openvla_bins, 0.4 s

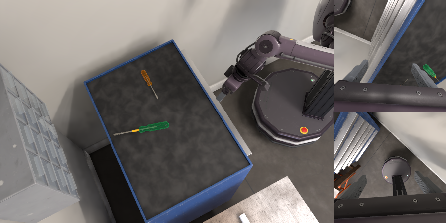R 312 -494 1199, 10 39 91, 31 -88 35, 110. L 227 -86 1164, -20 35 92, -63 67 -39, 99. Camera 2159, -10 -40 -91

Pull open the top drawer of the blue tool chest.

128 128 128 128 128 128 255 113 119 165 129 108 176 211
